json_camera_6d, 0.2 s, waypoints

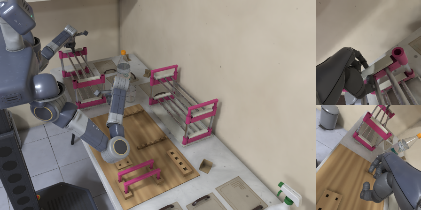R -239 13 1439, -6 79 61, -44 -57 69, 15, tips 17 25 106, 18 68 108, 6 43 74, -10 40 66, -22 39 59. L -596 -375 1963, -8 75 65, 44 61 -66, 9, tips 18 -30 106, 18 -63 108, 6 -45 62, -10 -43 56, -22 -42 51. Base. Camera 1868, 6 -79 -61
{"right": {"position": [-0.239, 0.013, 1.439], "rotation": [-0.894, 0.232, -0.384, -0.444, -0.566, 0.694], "gripper": 0.015, "thumb": [0.017, 0.025, 0.106], "index": [0.018, 0.068, 0.108], "middle": [0.006, 0.043, 0.074], "ring": [-0.010, 0.040, 0.066], "little": [-0.022, 0.039, 0.059]}, "left": {"position": [-0.596, -0.375, 1.963], "rotation": [0.896, -0.236, 0.376, 0.438, 0.613, -0.658], "gripper": 0.009, "thumb": [0.018, -0.030, 0.106], "index": [0.018, -0.063, 0.108], "middle": [0.006, -0.045, 0.062], "ring": [-0.010, -0.043, 0.056], "little": [-0.022, -0.042, 0.051]}, "base": [0.000, 0.000, 0.000]}

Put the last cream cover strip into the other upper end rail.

{"right": {"position": [-0.239, 0.013, 1.439], "rotation": [-0.894, 0.231, -0.384, -0.445, -0.565, 0.695], "gripper": 0.015, "thumb": [0.017, 0.025, 0.107], "index": [0.018, 0.068, 0.108], "middle": [0.006, 0.043, 0.074], "ring": [-0.010, 0.040, 0.066], "little": [-0.021, 0.039, 0.059]}, "left": {"position": [-0.597, -0.375, 1.963], "rotation": [0.896, -0.236, 0.376, 0.438, 0.613, -0.658], "gripper": 0.013, "thumb": [0.018, -0.027, 0.106], "index": [0.018, -0.066, 0.108], "middle": [0.006, -0.045, 0.062], "ring": [-0.010, -0.043, 0.056], "little": [-0.021, -0.042, 0.051]}, "base": [0.000, 0.000, 0.000]}
